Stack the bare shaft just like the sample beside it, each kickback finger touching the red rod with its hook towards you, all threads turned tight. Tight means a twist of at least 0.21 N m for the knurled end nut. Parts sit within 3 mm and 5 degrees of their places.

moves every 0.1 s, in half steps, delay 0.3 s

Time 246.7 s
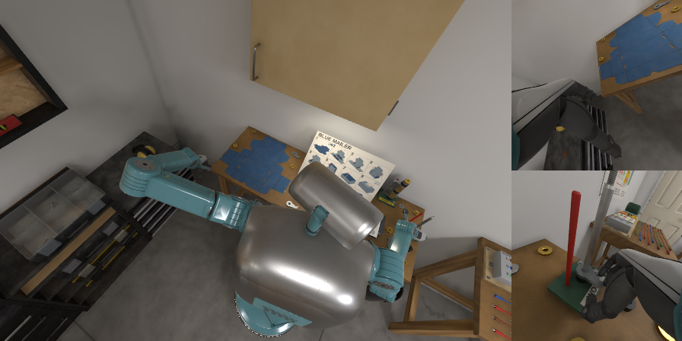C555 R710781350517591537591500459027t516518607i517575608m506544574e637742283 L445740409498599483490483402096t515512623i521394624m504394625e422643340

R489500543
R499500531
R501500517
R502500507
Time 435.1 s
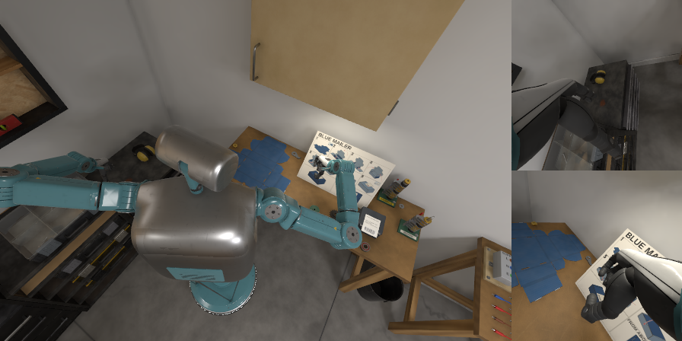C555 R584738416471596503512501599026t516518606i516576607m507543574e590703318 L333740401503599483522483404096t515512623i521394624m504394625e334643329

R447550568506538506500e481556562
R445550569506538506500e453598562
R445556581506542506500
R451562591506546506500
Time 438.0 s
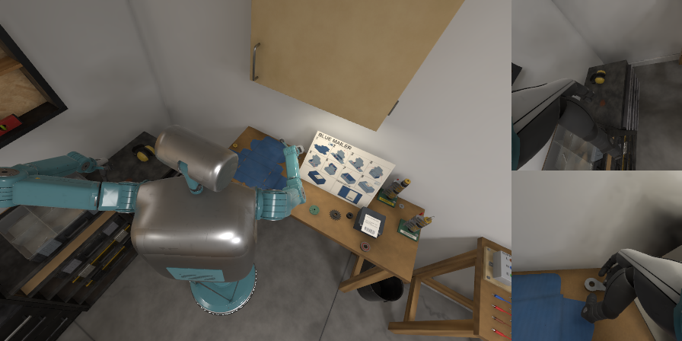C555 R572780478481589541591500541026t516518606i516576607m507543574e554730374 L333740401503599483522483404096t515512623i521394624m504394625e333643329

R504526502
R500514500
hold
R499506498
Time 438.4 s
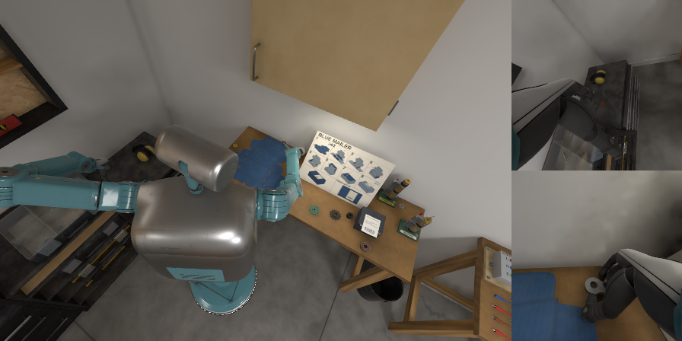C555 R575788481481589541591500541026t516518606i516576607m507543574e551727381 L333740401503599483522483404096t515512623i521394624m504394625e333643329

hold
Rt500502501i500498501
R500506500t500504500i500495500
hold
Rt500504500i500495500
R499506498i500495500
hold
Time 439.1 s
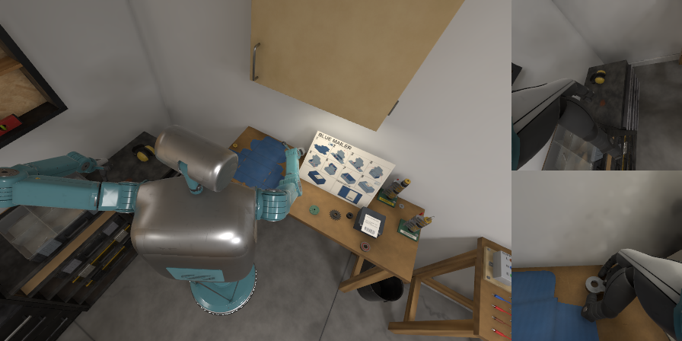C555 R575788481481589542591500541023t517520606i517572607m507543574e550726382 L333740401504599483522483404096t515512623i521394624m504394625e333643329

Rt499497500i500495500
Rt499502499i500498499m500500499
Rt500508498i501493497m500500497
Rt501515496i502489494
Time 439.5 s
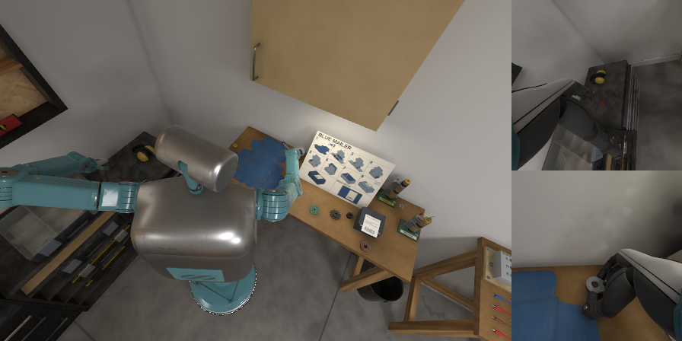C555 R575788481481589542591500541019t517522606i517568608m507543574e550726382 L333740401504599483522483404096t515512623i521394624m504394625e333643329

Rt501515496i502488494m500500497
Rt501515495i503485493m500500497
Ri503485494m500500497
Rm500500497
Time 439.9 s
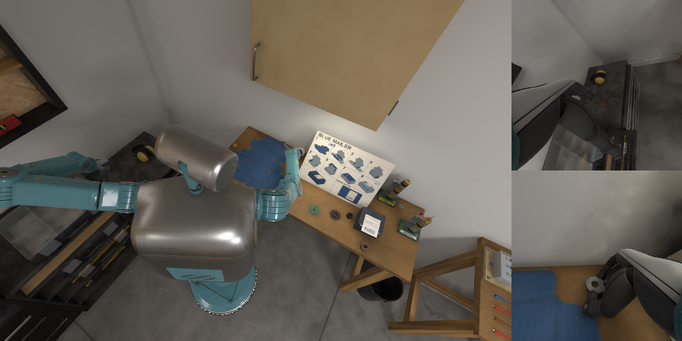C555 R575789481481589542591500541017t518523606i517567607m507543572e550726382 L332740401504599483522483404096t515512623i521394624m504394625e333643329

Ri502485493m500500497
hold
Rm500500497
hold
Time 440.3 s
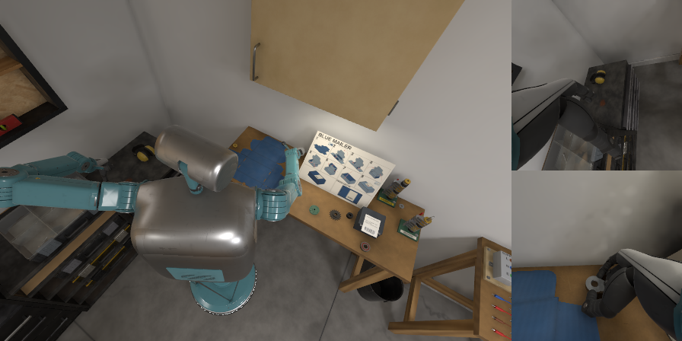C555 R575788481481589542591500541017t518524607i518567608m507543568e550726382 L333740401504599483522483404096t515512623i521394624m504394625e333643329

hold
Rt499515494m500501498
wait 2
R492478493492496502500
R480448486485492506500
R468414477480488509500e541496476
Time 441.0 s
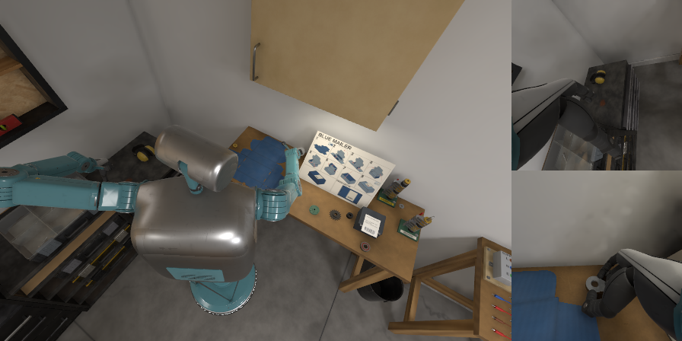C555 R575788481481589542591500541017t518524607i517567608m507544563e550726382 L333740401504599483522483404096t515512623i521394624m504394625e333643329

R458398464477484511500e546488480
R458390452477482511500
R468390445478482510500
R481392435482484508500
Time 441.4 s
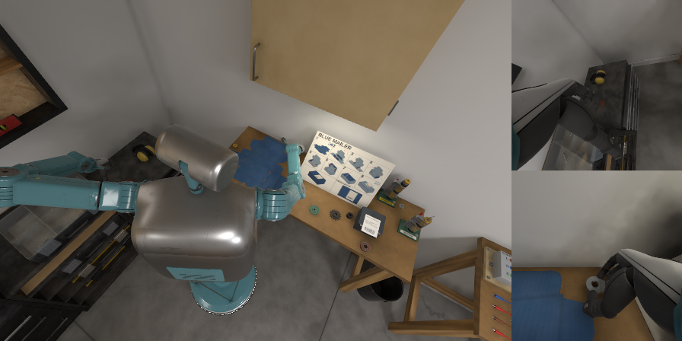C555 R571779478476591533589507545017t517524607i517567608m507544563e555727378 L333740401504599483522483404096t515512623i521394624m504394625e333643329

R493396428487488505500
R510402418491490505500
R528410412497490502500
R546424408502490499500
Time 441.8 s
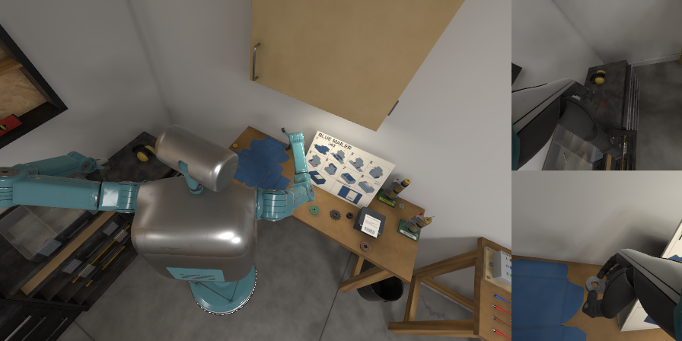C555 R564756466467593516582520553017t517524607i517567608m507544563e564723374 L333740401504599483522483404096t515512623i521394624m504394625e333643329

R562436408506492499500
R578450411510494497500
R591466417516496495500
R599482428522498494500
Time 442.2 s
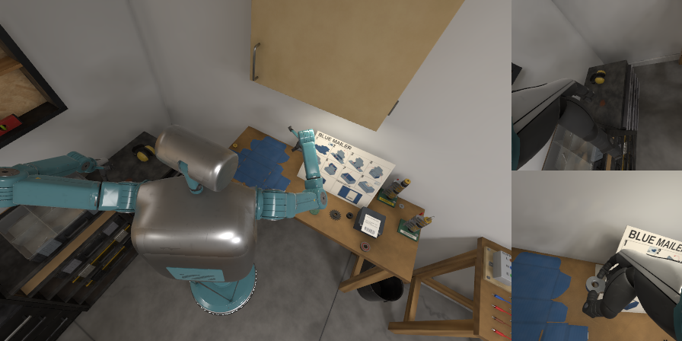C555 R569737448465593512579521558017t517524607i517567608m507544563e576720362 L333740401504599483522483404096t515512623i521394624m504394625e333643329

R602494441525500492500
R589504458521502492500
R567508472517504493500
R537506488510502497500
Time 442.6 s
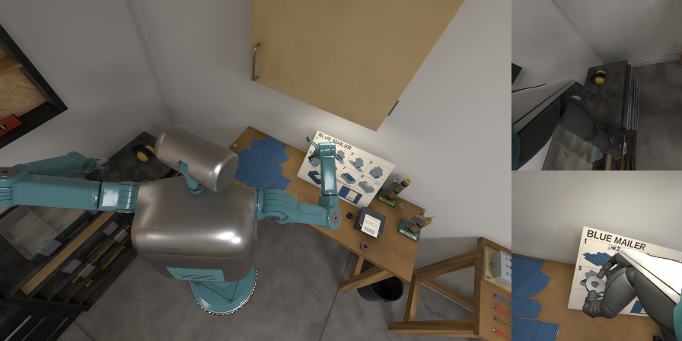C555 R588729431468592523577512562017t517524607i517567608m507544563e583719341 L333740401504599483522483404096t515512623i521394624m504394625e333643329

hold
hold
R500500500
B500499500
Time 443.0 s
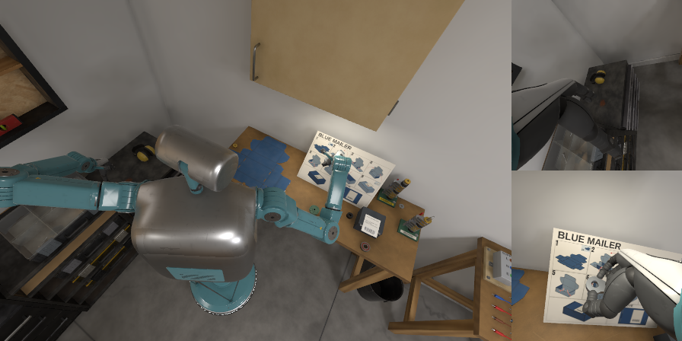C555 R603730425471589535578500562017t517524607i517567608m507544563e580723331 L333740401504599483522483404096t515512623i521394624m504394625e333643329

B499495498
R500500500 B498487494
B496477490
R504502500500500500500 B494467487
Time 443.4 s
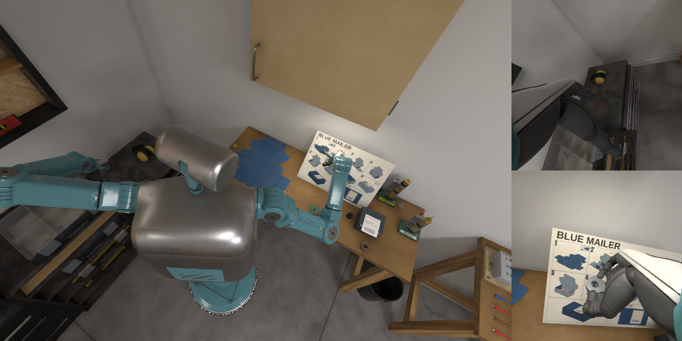C555 R603730425472589535578500562017t517524607i517567608m507544563e580723331 L333740401504599483522483404096t515512623i521394624m504394625e334643329

B493459484
B492452481
B491447478
B490442476
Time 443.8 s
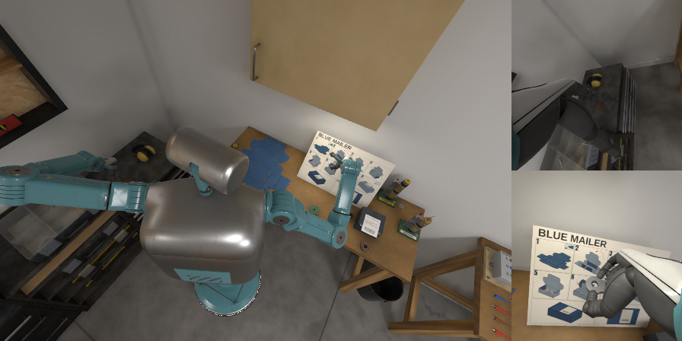C555 R615730419473589536580500560017t517524607i517567608m507544563e589723326 L344740403503599483520483403096t515512623i521394624m504394625e343643331

B489438475
B488436474
B488435473
B488436474
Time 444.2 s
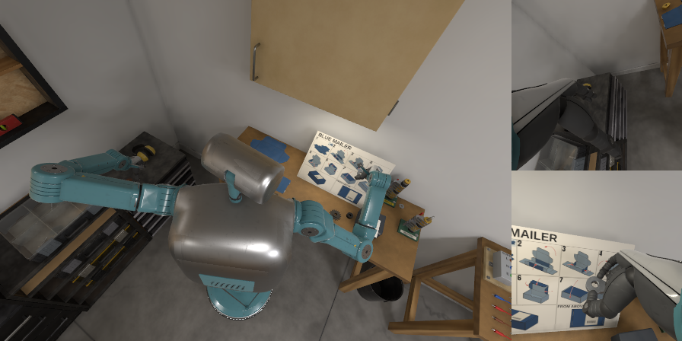C555 R645730403475589538584500554017t517524607i517567608m507544563e613723312 L373740405502599483513483402096t515512623i521394624m504394625e367643333

B489438475
B489441476
B490445477
B491451480
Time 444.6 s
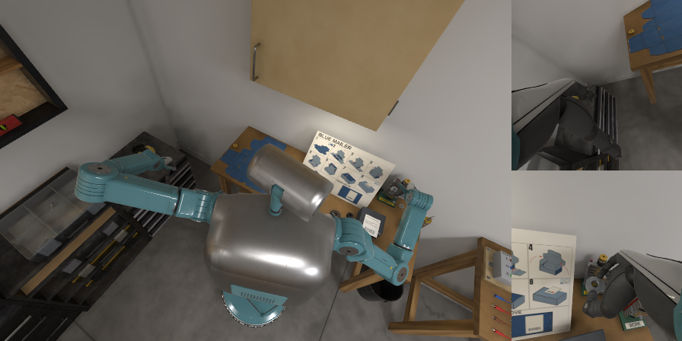C555 R680731381478589540588500547017t517524607i517567608m507544563e640723292 L409740405500599483505483402096t515512623i521394624m504394625e397643334

B493458483
B494466486
B496475489
B497484493
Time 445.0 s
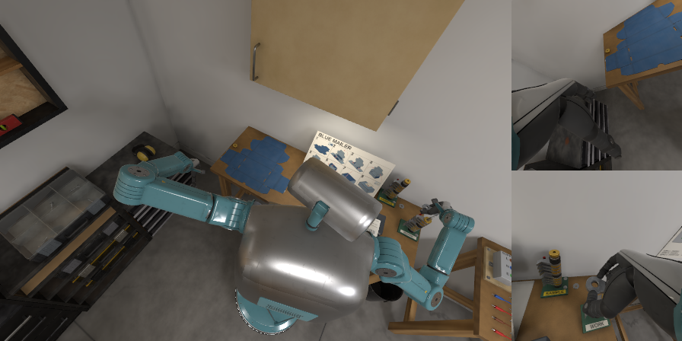C555 R708731359481589541591500541017t517524607i517567608m507544563e662723274 L440739403499599483498483401096t515512623i521394624m504394625e423643333

B499493497
hold
hold
hold
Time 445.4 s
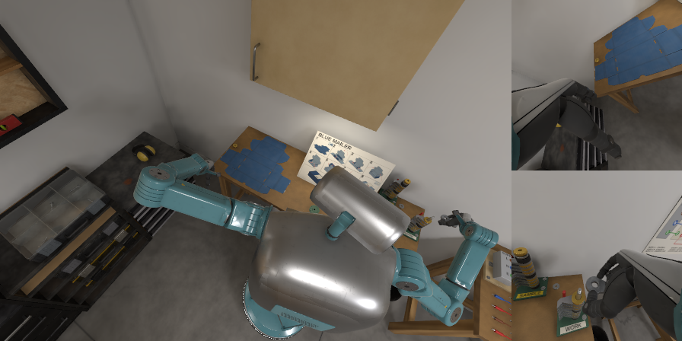C555 R721731348483589542593500538017t517524607i517567608m507544563e672723265 L455739401498599483495483402096t515512623i521394624m504394625e435643332

hold
R497502500500512500500
R492506500499526499500
R484510499497540500500
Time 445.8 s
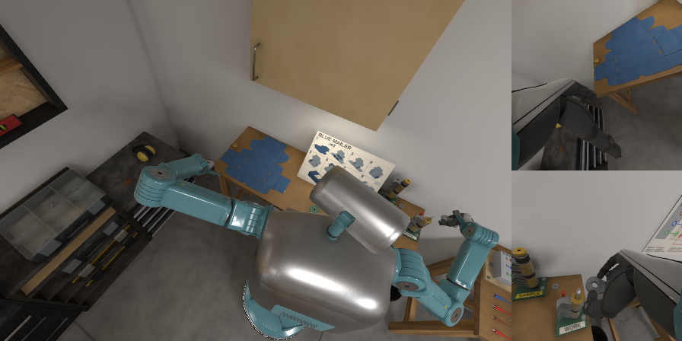C555 R721731348483589542593500538017t517524607i517567608m507544563e672723264 L454740401499599483494483402096t515512623i521394624m504394625e435643332

R482510499497548500500
R483512500496552499500
R486512500496554499500
R489512500497552500500
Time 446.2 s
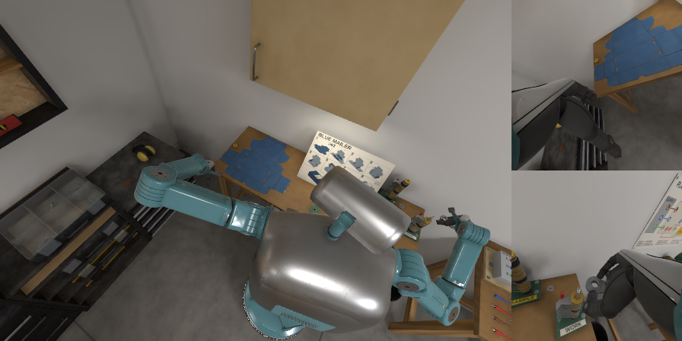C555 R719732348490590543598500521017t517524607i517567608m507544563e670725266 L455740401499599483494483402096t515512623i521394624m504394625e435643332

R490512499497548500500
R493510499497538500500
R496508502499526501500
R499506501499516501500
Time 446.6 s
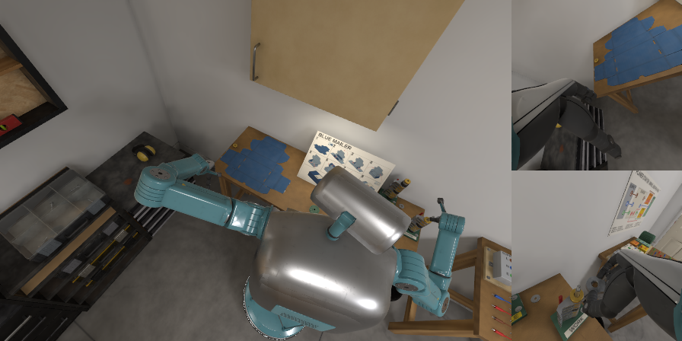C555 R717734348508591542598500482017t517524607i517567608m507544563e669729273 L455740401499599483494483402096t515512623i521394624m504394625e435643332

hold
hold
hold
hold
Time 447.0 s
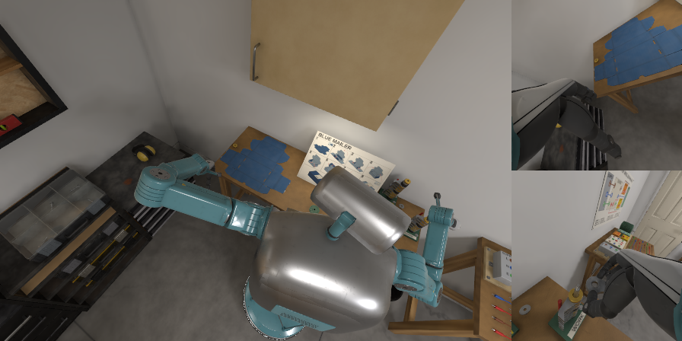C555 R716736348516591538592500461017t517524607i517567608m507544563e668731279 L455740401499599483494483402096t515512623i521394624m504394625e435643332

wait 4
R497500500500502500500
hold
hold
hold
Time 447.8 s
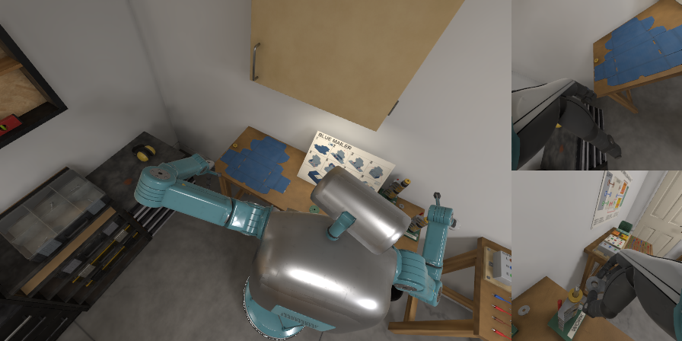C555 R716736348516591538592500460017t517524607i517567608m507544563e668731279 L455740401499599483494483402096t515512623i521394624m504394625e435643332

R505504521e509492514
R511510541499500501500
R509518537
R505526521
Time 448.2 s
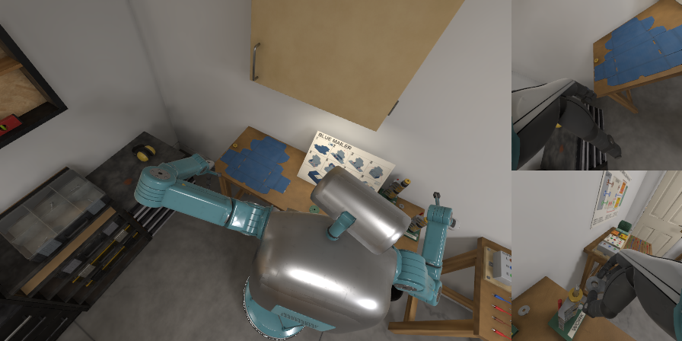C555 R716737348517591538591500460017t517524607i517567608m507544563e668731279 L455740401499599483494483402096t515512623i521394624m504394625e435643332

R502526507
R501524501
R500526500
R500526500
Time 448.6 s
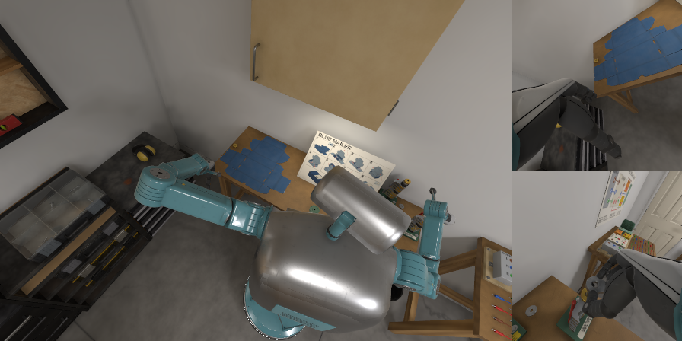C555 R718741355516592537591500460017t517524607i517567608m507544563e669730284 L455740401499599483494483402096t515512623i521394624m504394625e435643332

R499528499
R497532500
R497520500
hold
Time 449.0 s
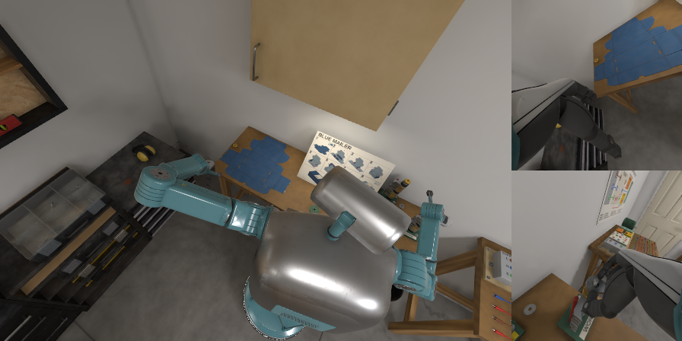C555 R718746355516591537591500460017t517524607i517568608m507544563e667732283 L455740401499599483494483402096t515512623i521394624m504394625e435643332

hold
Rt500508497i501492497
Rt500499500i500499500
Ri500501500
